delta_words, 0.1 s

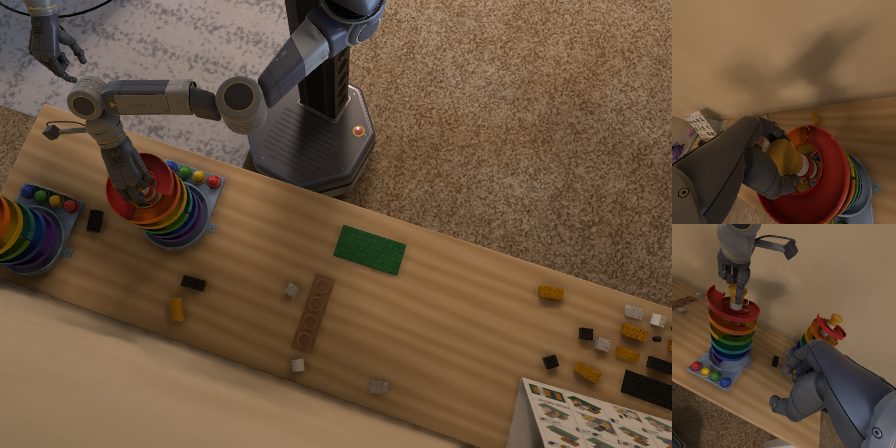R -612 1160 628, 23 96 -15, -28 -8 -96, 23, tips 15 21 124, 15 73 125, 6 44 74, -10 40 66, -22 39 60. L -466 1186 356, 0 100 0, -30 0 95, 46, tips 15 -16 125, 24 -78 125, 7 -78 125, -10 -40 66, -21 -39 59. Base. Camera 2250, 0 98 21, 100 0 0

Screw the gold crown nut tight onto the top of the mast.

R right 0 close 1t500500500i500500500m500500500r500500500l500500500 L right 1 down 1 away 1 ccw 9 open 1m500500500r500500499l500500500 B500500500
